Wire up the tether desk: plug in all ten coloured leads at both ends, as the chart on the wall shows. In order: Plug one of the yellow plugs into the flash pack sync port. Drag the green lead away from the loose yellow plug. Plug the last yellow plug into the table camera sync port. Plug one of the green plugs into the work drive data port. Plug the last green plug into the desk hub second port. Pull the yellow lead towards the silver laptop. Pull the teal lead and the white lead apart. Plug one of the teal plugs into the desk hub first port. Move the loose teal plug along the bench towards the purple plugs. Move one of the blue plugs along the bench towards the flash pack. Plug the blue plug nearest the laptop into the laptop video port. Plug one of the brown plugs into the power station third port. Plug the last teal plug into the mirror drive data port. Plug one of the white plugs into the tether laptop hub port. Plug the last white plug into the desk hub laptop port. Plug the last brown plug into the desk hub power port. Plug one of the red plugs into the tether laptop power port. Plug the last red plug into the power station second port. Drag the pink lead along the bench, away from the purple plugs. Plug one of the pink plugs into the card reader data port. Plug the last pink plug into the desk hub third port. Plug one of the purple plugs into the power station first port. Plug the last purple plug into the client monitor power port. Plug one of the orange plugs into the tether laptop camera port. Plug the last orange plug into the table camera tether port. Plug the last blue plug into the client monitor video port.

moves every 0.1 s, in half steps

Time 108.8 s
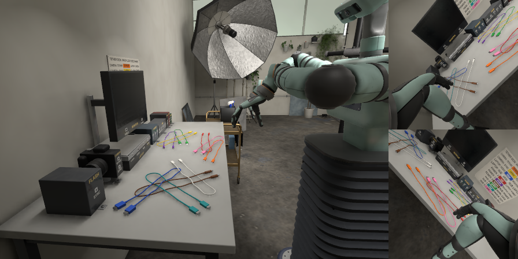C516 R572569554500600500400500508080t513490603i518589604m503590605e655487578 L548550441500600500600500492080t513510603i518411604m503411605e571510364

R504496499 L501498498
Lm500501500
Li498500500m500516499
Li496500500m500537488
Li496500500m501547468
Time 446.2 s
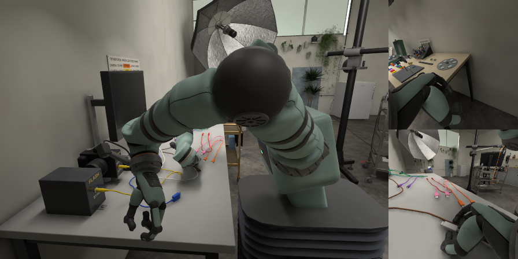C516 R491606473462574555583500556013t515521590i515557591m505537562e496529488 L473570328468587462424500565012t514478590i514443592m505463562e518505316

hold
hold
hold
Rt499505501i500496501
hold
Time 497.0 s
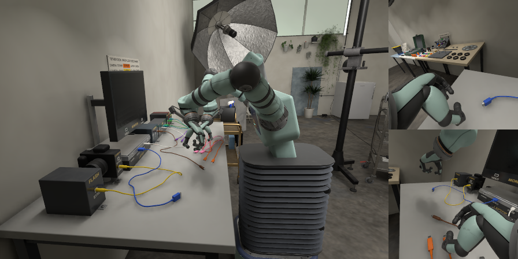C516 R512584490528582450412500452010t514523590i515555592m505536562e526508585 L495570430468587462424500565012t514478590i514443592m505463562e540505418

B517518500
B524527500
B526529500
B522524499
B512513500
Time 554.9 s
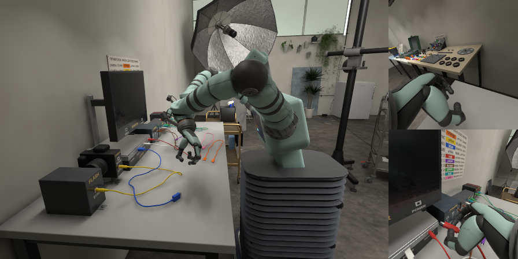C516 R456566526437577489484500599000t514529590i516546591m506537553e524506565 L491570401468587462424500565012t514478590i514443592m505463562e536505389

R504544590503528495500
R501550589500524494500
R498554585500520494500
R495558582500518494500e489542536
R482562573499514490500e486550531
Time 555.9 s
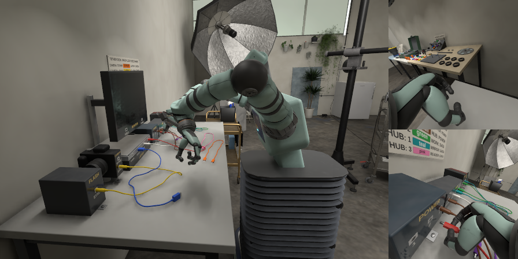C516 R448593561451587506512500599000t514529590i516546591m506537553e519524576 L491570401468587462424500565012t514478590i514443592m505463562e536505389

hold
R500498500500498500500
hold
R502498501500500500500
R502496501
hold
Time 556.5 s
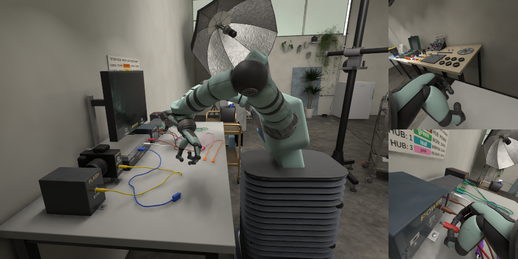C516 R447594561452588506512500599000t514529590i516546591m506537553e519525576 L491570401468587462424500565012t514478590i514443592m505463562e536505389

hold
hold
R496498501500502500500
R488500501500504500500
R485500500501504502500
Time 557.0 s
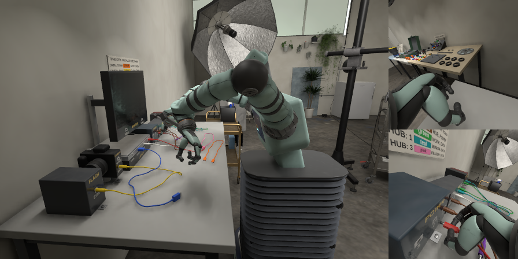C516 R445594561452588507513500599000t514529590i516546591m506537553e518526575 L491570401468587462424500565012t514478590i514443592m505463562e536505389

R488498501499504502500
R492498502
R496498501500502500500
R496496501
R494496502
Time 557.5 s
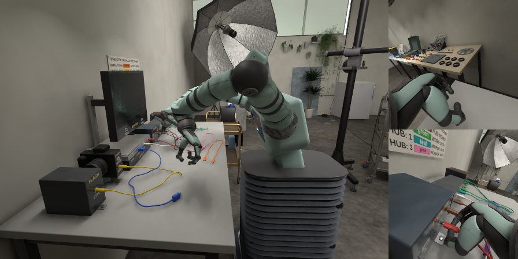C516 R443594561452587508516500599000t514529590i516546592m506537553e517527572 L491570401468587462424500565012t514478590i514443592m505463562e536505389

R492496500501504502500
R492496500501506502500t504521485i504481485
R494496500t505523484i505479483
hold
R498496501500500500500
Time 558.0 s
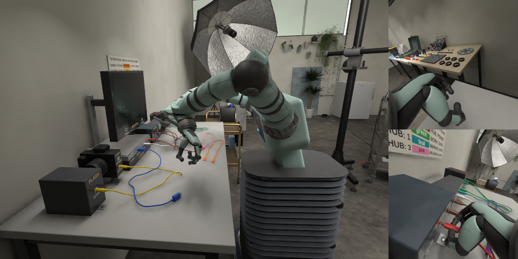C516 R442594561452587509519500598000t513529590i516546592m506537553e516529570 L491570401468587462424500565012t514478590i514443592m505463562e536505389

hold
hold
R494496502500502500500
R492496502501504502500
R490496501501504502500
R489498499501504502500
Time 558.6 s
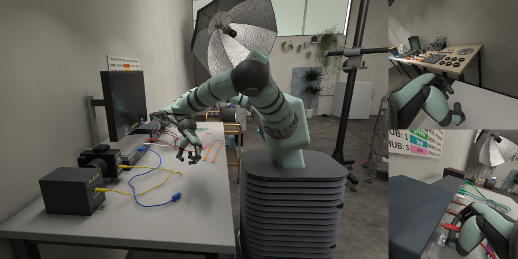C516 R441594561452587511521500598000t511530590i516546592m506537553e515529569 L491570401468587462424500565012t514478590i514443592m505463562e536505389

R487498499
R486498502499502504500
R488498501
R490496501501500502500
R490496501
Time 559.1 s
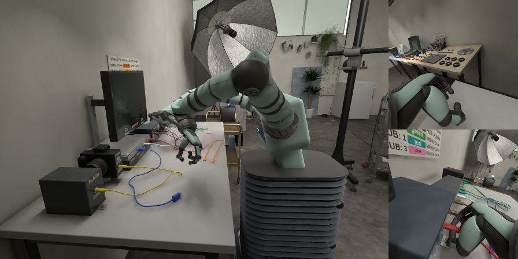C516 R440594561450586512524501597000t510530590i516546592m506537553e515531568 L491570401468587462424500565012t514478590i514443592m505463562e536505389

hold
hold
R494496502t506517490i504483488
R498496501t502506497i501493496
R500498500t500499500i500500501
R502498499t500499500i500501500
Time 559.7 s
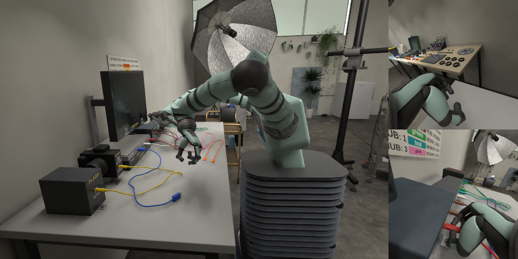C516 R439594561450586512524500597001t510529590i515548592m506537553e515530568 L491570401468587462424500565012t514478590i514443592m505463562e536505389

R504496501t500498500i500501500
R506494500t500498500i500501499
R516484500t501494501i499506499m500500502
R531472498t503494501i499508499m500499505
R554456500500504500500t503497500i499506499m500500505
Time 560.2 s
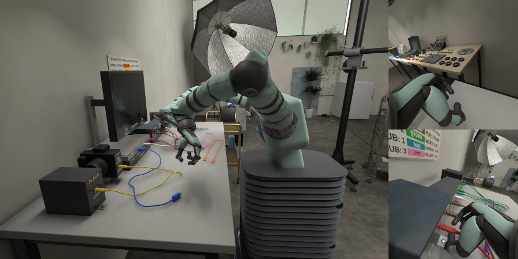C516 R443591560450586512523500597009t511523590i515554592m506537555e516526570 L491570401468587462424500565012t514478590i514443592m505463562e536505389

R578448504499510498500t503500500i500502500m500500505
R591460509498520494500t502501500m500500505
R599478515497528490500
R602490518497532488500i500499500
R603496520494534487500
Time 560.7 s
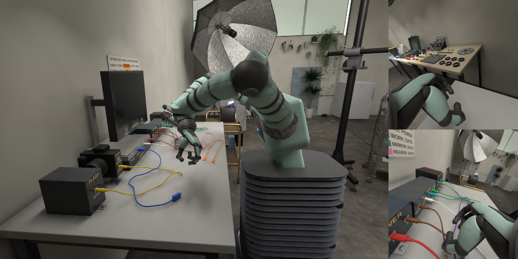C516 R467583563456588519541501591010t514523590i515556591m506537561e524513578 L491570401468587462424500565012t514478590i514443592m505463562e536505389

R603500520495536489500m499500501
R603500520495534489500
R603498522495534489500m500500501e522502544
R603498522493534489500
R603500522493534489500
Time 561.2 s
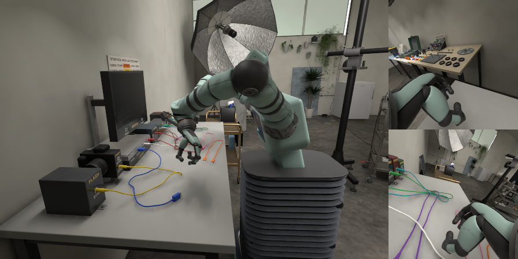C516 R496583568471592525568501574010t514523590i515555591m505537562e532511591 L491570401468587462424500565012t514478590i514443592m505463562e536505389

R603502522493534489500
R603502522494534491500
R599504523492534492500
R589520530492534492500
R574536536492530494500
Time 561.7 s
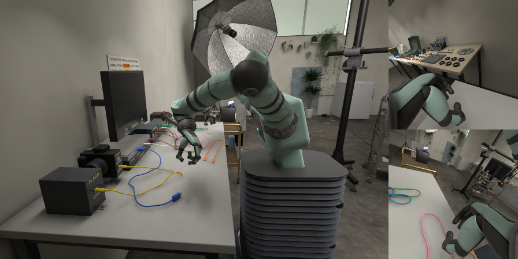C516 R523586574485596525587501549010t514523590i515555591m505537563e544516607 L491570401468587462424500565012t514478590i514443592m505463562e536505389

R540542533495520495500
R509538525497510497500
R498524515
R498510507
R501504502
